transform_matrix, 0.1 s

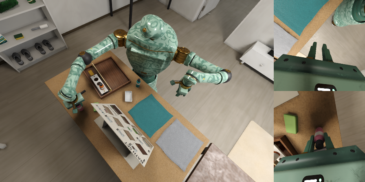R 675 -356 867, -1 -1 -100, 79 -61 0, 31. L 399 284 958, -1 0 -100, -100 1 1, 20. Base. Camera 891 41 1745, -47 -4 -88, -28 96 10
right matrix: 0.608 0.794 -0.011 0.675 0.794 -0.608 -0.011 -0.356 -0.016 -0.002 -1.000 0.867; gripper: 0.031
left matrix: -0.006 -1.000 -0.006 0.399 -1.000 0.006 0.004 0.284 -0.004 0.006 -1.000 0.958; gripper: 0.020
base: 0.000 0.000 0.000

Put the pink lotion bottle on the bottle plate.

right matrix: 0.608 0.794 -0.009 0.669 0.794 -0.608 -0.011 -0.354 -0.014 0.000 -1.000 0.883; gripper: 0.025
